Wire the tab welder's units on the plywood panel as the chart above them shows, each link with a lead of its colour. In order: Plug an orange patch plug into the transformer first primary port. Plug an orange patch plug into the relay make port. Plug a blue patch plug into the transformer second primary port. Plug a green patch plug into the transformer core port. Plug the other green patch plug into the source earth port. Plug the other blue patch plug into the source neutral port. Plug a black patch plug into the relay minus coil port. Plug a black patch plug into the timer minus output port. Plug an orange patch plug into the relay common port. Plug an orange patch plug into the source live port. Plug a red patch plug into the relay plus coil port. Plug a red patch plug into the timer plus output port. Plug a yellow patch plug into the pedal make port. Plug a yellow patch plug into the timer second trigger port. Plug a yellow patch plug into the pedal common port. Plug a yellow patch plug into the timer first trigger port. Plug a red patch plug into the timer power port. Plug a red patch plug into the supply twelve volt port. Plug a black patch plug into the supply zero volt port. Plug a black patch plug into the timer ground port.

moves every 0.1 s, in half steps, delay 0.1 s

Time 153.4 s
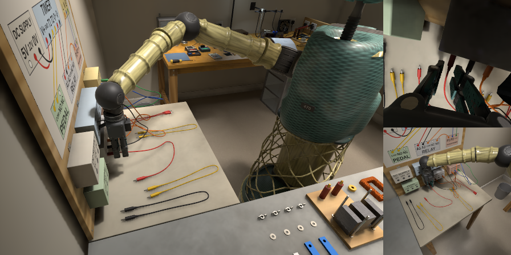C537 R437644405498600500471500596025e495558508

hold
hold
hold
R506478501
R511454502
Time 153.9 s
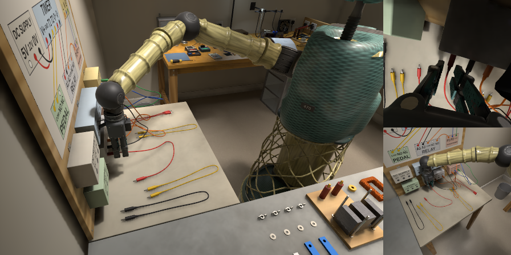C537 R437643406498600500471500596025e495557508

R534440501500498500500
R559442498500496500540e511464524
R583474490502492499540e510472522
R599508482502490499540e507482510
R600536469501488497532e503494493
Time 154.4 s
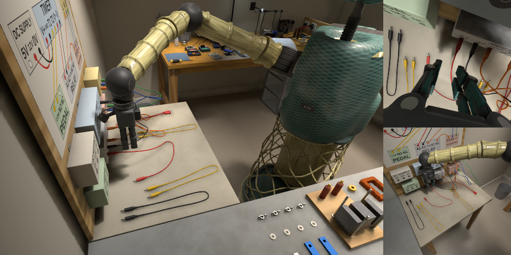C537 R452633404498600500467500594059e498548513

R592550462501488497500e502504477
R576558463501488497500e500510468
R561562468501490497500e498518468
R535556481501492497500e494522477
R514546493500494500500e494520487
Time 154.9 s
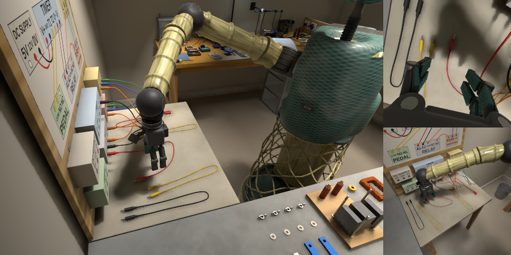C537 R473647396500600500458499591078e498551506

R502526499
hold
hold
hold
hold
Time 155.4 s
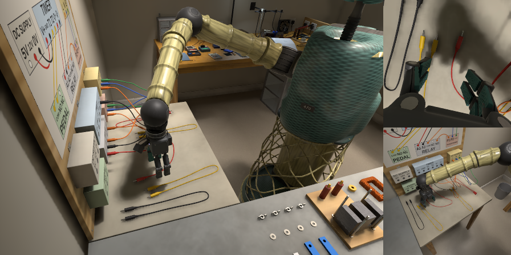C537 R473652395499600500456500590078e498553506

hold
hold
R485502496500500500460
R464504490500500500460
R449510486500500500460
R444516485500500500467
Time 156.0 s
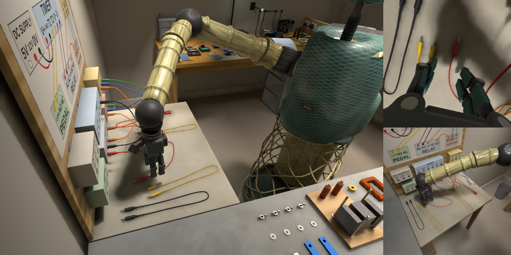C537 R466653393500600500456500590034e497555503

R458526488e493532478
R477536491
R491536497
R497528499
R500520500
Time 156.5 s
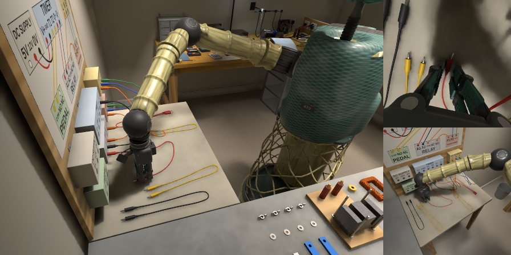C537 R460661392500600500456500590022e496561498

R503514501
R503508501
hold
hold
R502504499500500500490
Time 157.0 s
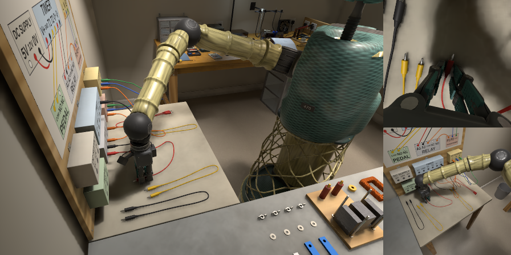C537 R460663392500600500456500590022e496562498

R502504499500500500490
R501504502500500500484
hold
hold
hold
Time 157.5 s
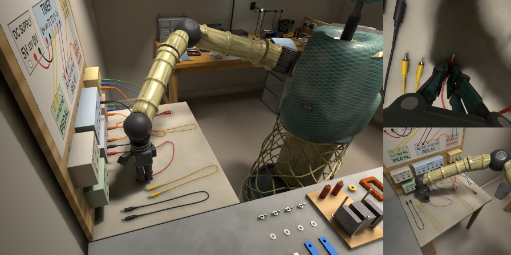C537 R460663392500600500456500590010e496562498

hold
hold
R503478501
R505450504500502500500e503478512
R508418512500504500500e506464527
R508400523500504500500e509452538
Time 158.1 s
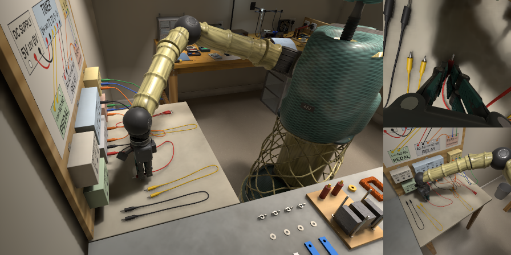C537 R461653393500600500458500591010e496557502

R509394538500506500500e510446551
R507394553503508501500e511448563
R508396562502506499500e513450569
R506398566502506499500e515452572
R503400568502508499500e515460572
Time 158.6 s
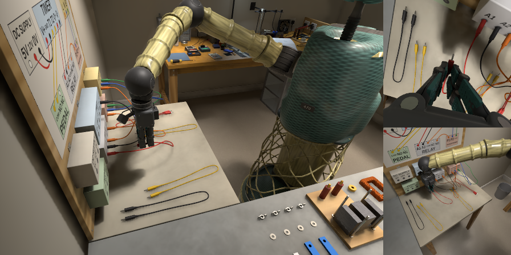C537 R462625407499600499463500593010e500543520

R498404569502508499500e515466572
R486410575502506499500e514472570
R469422579503506501500e512482567
R441452574501506502500e503500551
R414486563500506500500e494516531
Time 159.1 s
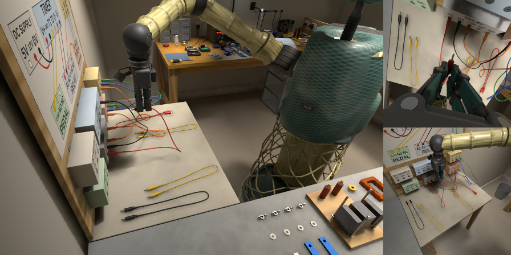C537 R456603427498600499469500595010e503538538

R406518547502506499500e488524508
R414538529e486528490
R433534509e485524478
R455520494
R477508491
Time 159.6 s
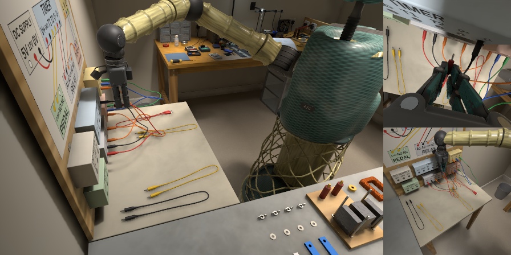C537 R435610434500600500471500596010e499544535

hold
hold
hold
hold
hold
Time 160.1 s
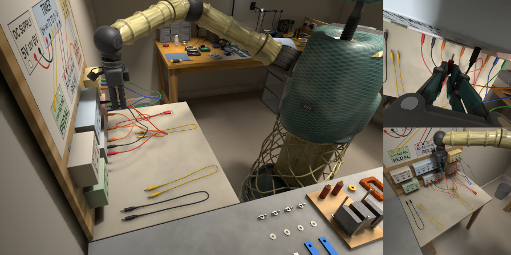C537 R434610433499600500471500596010e499544535

hold
hold
R492498496
R484498494
R480498492
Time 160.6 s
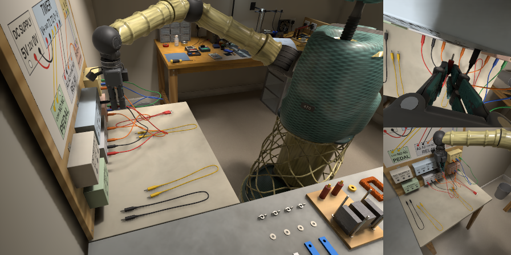C537 R432610432499600500471500596010e499544533

R481498493
R484498494
R487498495
R489498495
R492500498
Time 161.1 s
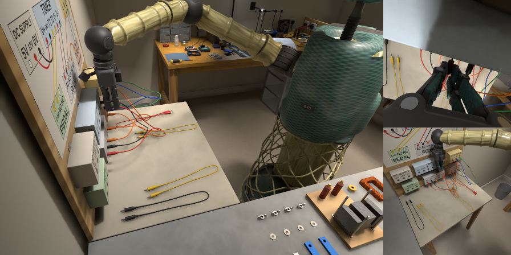C537 R428610431499600500471500596010e499545529

R493502497
hold
hold
hold
R493502497
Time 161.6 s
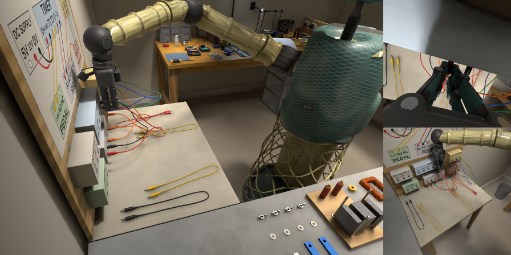C537 R427610431499600500471500596010e499545528

R489502495
R487502495
R487502495
R486502493
R484502494
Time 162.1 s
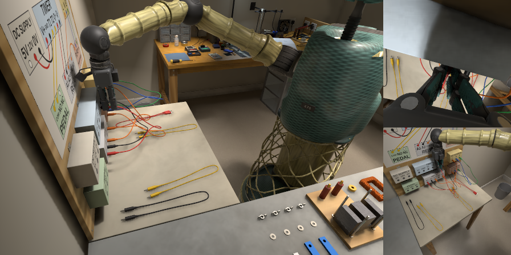C537 R425610430499600500471500596010e498546526

hold
hold
R496502498
R501502497499500503514
R502502499
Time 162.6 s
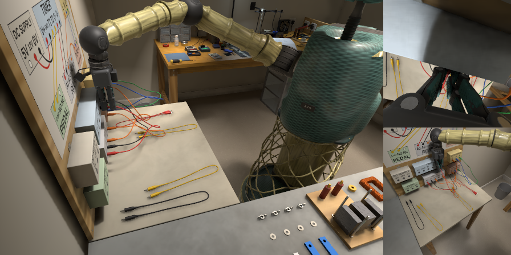C537 R425610430499600500471499596011e498546526

R502502499498500501500e497508507
R502498499
hold
hold
hold
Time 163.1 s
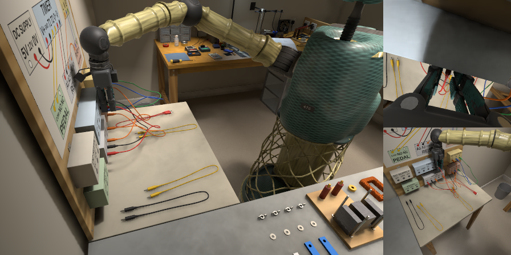C537 R425610430499600500471500596025e498547527

hold
hold
R512476499
R530458499
R568458490
R601476482500498500500e514472534
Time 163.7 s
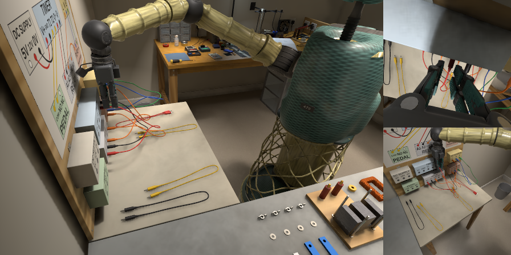C537 R432604430498600499471500596025e500542530

R617494476502496499500e512478533
R618508471502494499500e512480521
R612526455501494497500e506486498
R602544443501494497500e500494476
R585564430501492497500e497504456
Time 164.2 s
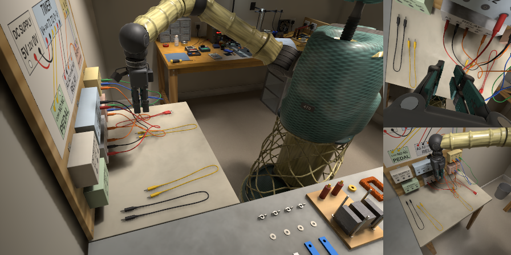C537 R462608419498600500467499594025e503537532

R572574425499492498540e494512441
R560580421499494498540e493518430
R554586420501494497540e493522422
R549588419499494498535e493528418
R545590421499494498500e496532418
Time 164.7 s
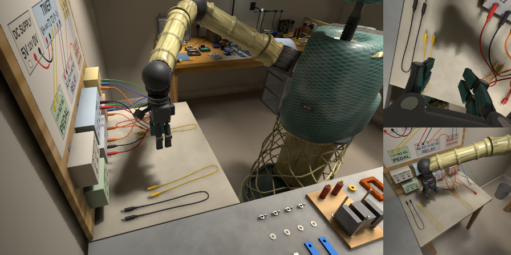C537 R478630398499600501461499592077e501542512

R540590427499494498500e498536422
R534586436499494498500e498538429
R522574458e496534452
R512556482498496501500e494528477
R502530496e494518494
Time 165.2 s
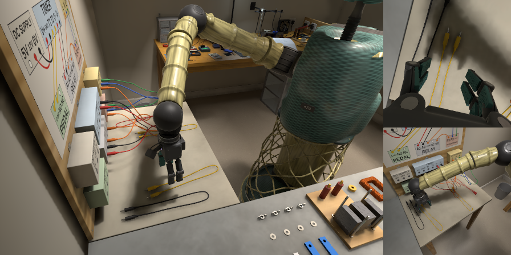C537 R485651385500600501456499590078e500550497

R500510500e497506499
hold
hold
hold
hold
hold
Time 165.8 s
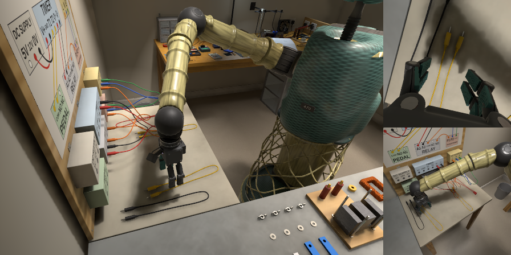C537 R485652385500600500456500590078e500551496

R481504496500502500460
R459512494500502500460
R455528494500502500460
R463540496500502500460
R481538496500502500482
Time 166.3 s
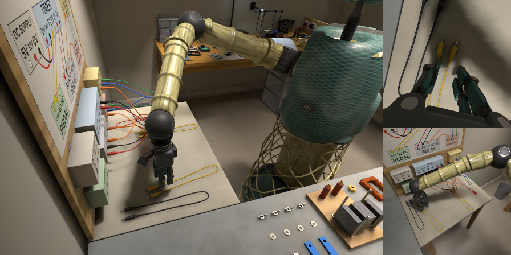C537 R477657384500600500458500591022e499556494

R493532497e494522494
R502522499
R501516502
R500508500
hold
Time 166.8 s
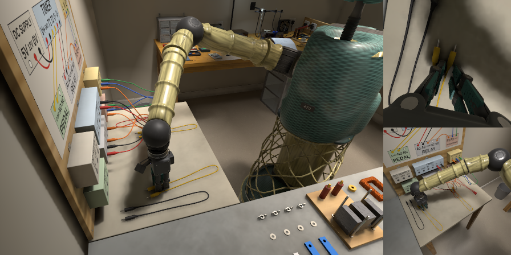C537 R476663384500600500458500591020e498559492

hold
R500504500500500500490
R500504500500500500490
R500504500501500502490
R500504500501500502494
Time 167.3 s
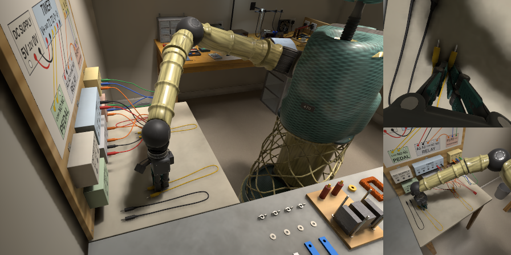C537 R476663384500600500458500591011e498559492

R500504500500500500494
R501504502500500500495
hold
hold
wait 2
R503482501
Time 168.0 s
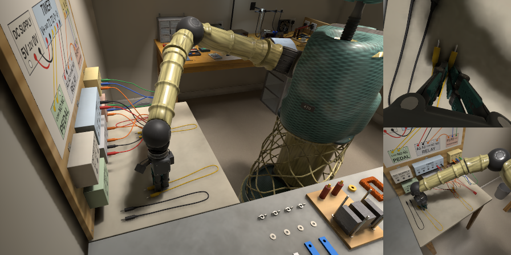C537 R476663384500600500458500591010e498559493

R504456502500502500500
R502424499499508503500e507468514
R494408494499514503500
R468412481498516501500
R444428468498516501500
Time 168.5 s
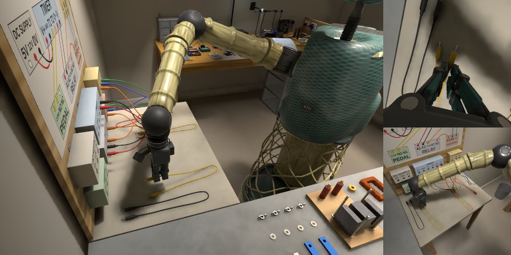C537 R475646383499600500465500594010e501551494

R436474463501510502500e507516457
R438514469501506502500
R449530479
R461520488
R479508495
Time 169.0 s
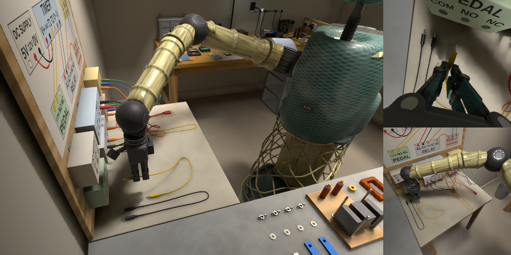C537 R459644375499600500472500596010e502557484

R494504499
hold
hold
hold
hold
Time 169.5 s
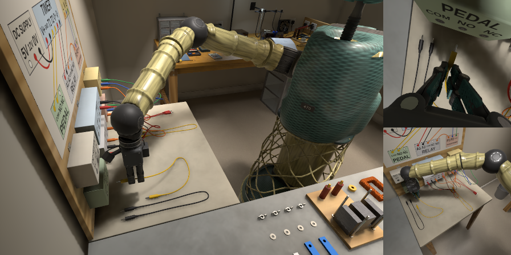C537 R457644375498600500472500596010e502557484

hold
hold
R491496497
R479496495
R476498492
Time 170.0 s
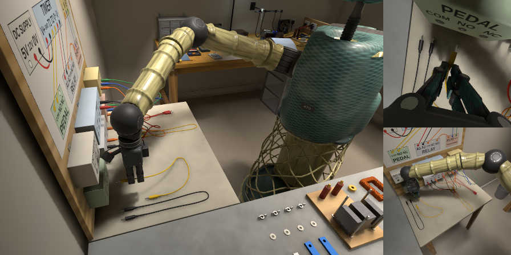C537 R456644375498600500471500596010e502558482

R478498493
R484498494
R487500495
R489500495
R491500497e498512497
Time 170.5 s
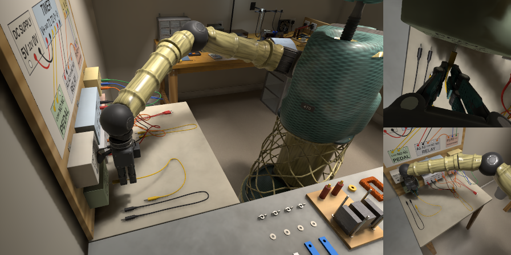C537 R450644373498600500471500596010e502561479

hold
hold
hold
R493498497499500503500
R488498496
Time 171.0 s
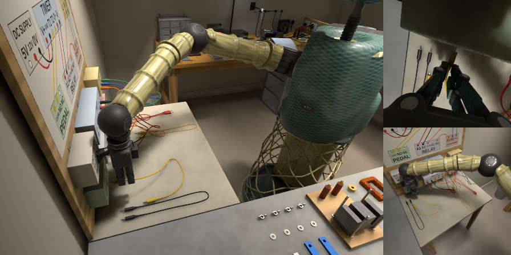C537 R450644373498600500471500596010e502562479

R487498495
R485498496
R485500496
R483500497
hold
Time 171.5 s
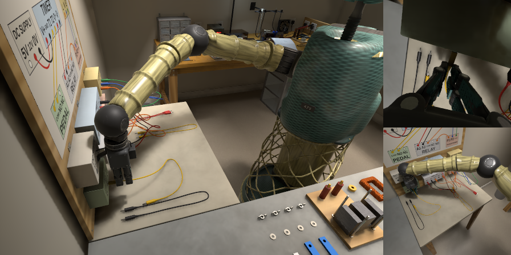C537 R448644372498600500471500596010e503563477

hold
R496500498
R500500500499500503514
hold
hold
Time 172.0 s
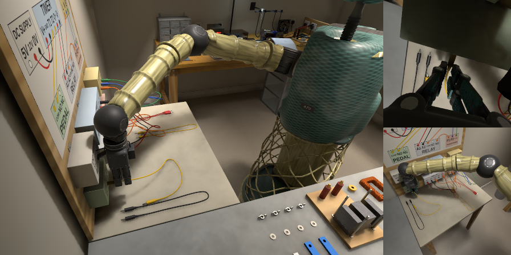C537 R447644372498600500471499596025e502563477

hold
hold
hold
R504476502
R512452504
R539438507
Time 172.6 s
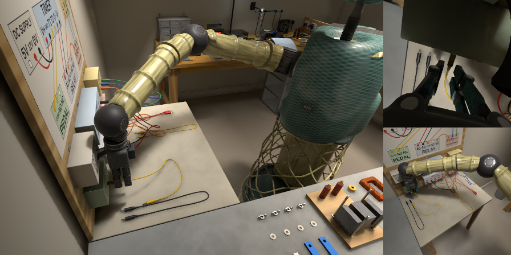C537 R447641372497600500471499596025e503560479

R567444510e503450539
R592472510e500456543
R608504509501500497500
R615522506
R619524504501500497540e507472517
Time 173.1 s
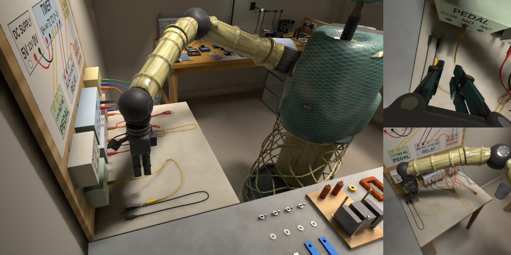C537 R470634375497600500471500596025e504547488

R618526502501500497540e507480510
R615528502501500497540e508482502
R615530502501500497537e511482495
R615532502e512484489
R608536502501500497500e512490482
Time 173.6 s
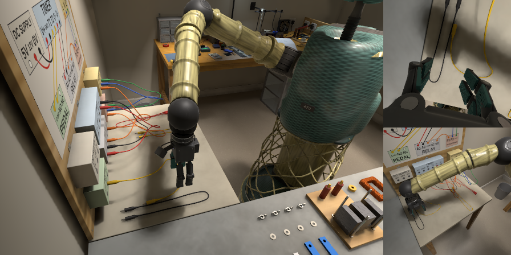C537 R501641376498600500471500596078e507541488

R592538500e510496479
R560540500502500496500
R532538500
R512526499
R503510501499500498500
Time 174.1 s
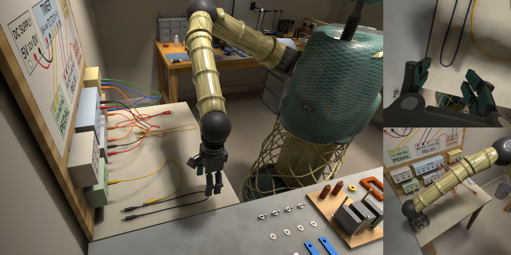C537 R518651376499600501471499596078e509542484

R500500500
hold
hold
hold
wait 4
R484502501500500500460
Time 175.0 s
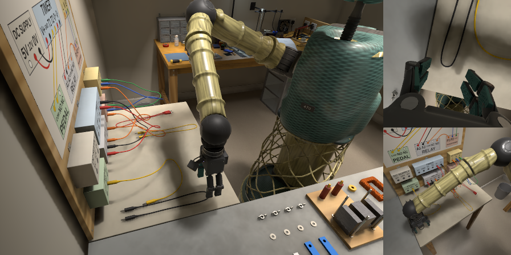C537 R518652376500600500471500596078e509542484

R465506502500500500460
R448510501500500500460e485522510
R445516501500500500460
R461528500500500500479
R480538499
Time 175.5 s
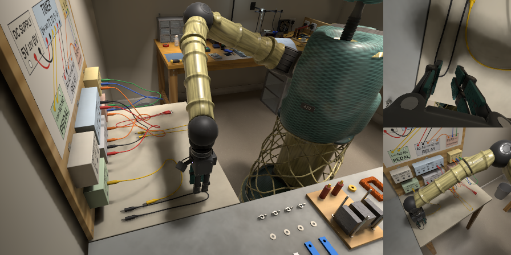C537 R507655376500600500471500596014e506547485

R493536500
R497526499
R502518499e497512495
R502514499e494512499
hold
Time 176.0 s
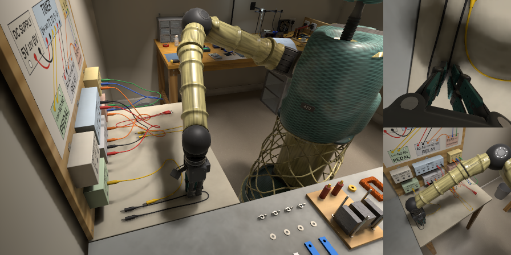C537 R506663376500600501471500596014e504551483

R500504500500500500493
R500504500500500500493
R500504500500500500493
R501502502500500500495
hold
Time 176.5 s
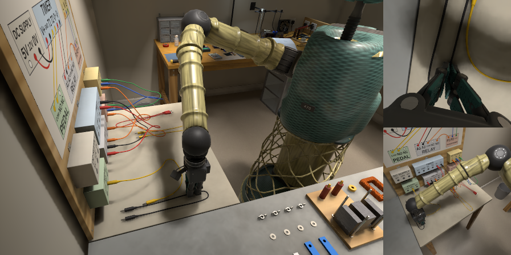C537 R506663376501600500471500596004e504551484

hold
hold
hold
R522496485
R543492474
R567490481e519482475
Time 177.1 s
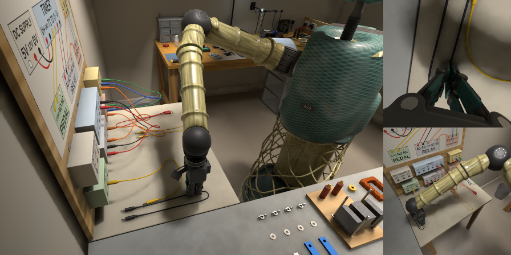C537 R508663374501600500471500596004e506550480

R582490500e517476489
R588494515e515472494
R585496522500500500500e515472497
R584500525e514474500
R584500528e517474496
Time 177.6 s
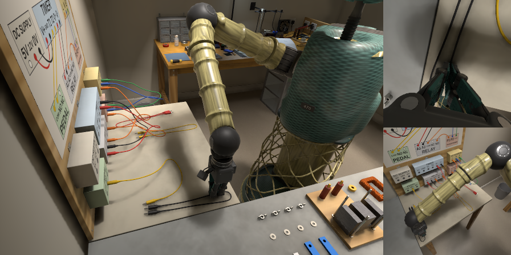C537 R530661376499600500471500596004e511543478

R583500530e518472495
R579502531e517476493
R566504526e513484494
R548502518500500500524
R526502509
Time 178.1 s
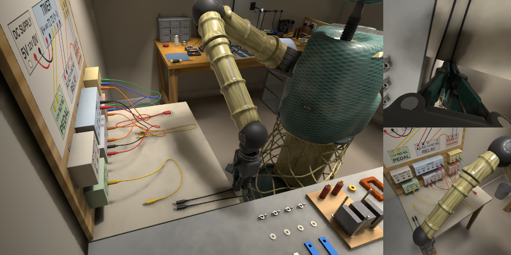C537 R551662384499600500471500596004e516536476

hold
hold
hold
hold
R502498499
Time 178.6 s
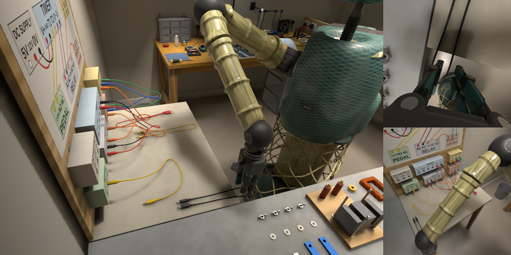C537 R553662384499600500471500596028e516536476

hold
hold
R500474500500500500497
R497446499e500480524
R481424496e497476538
R458418492500498500500e493482543
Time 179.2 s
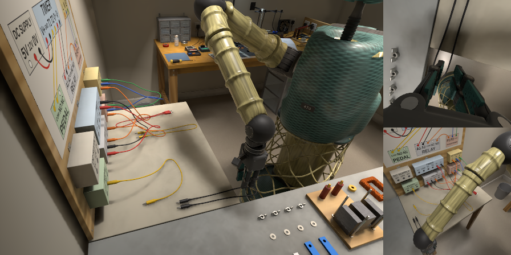C537 R551652384499600500471500596025e516532481

R426434483502496499500e485498539
R399456476502494499500e477516527
R386478474500494500500e474528518
R381488474500494500540e475532510
R381494474501494502540e479534502
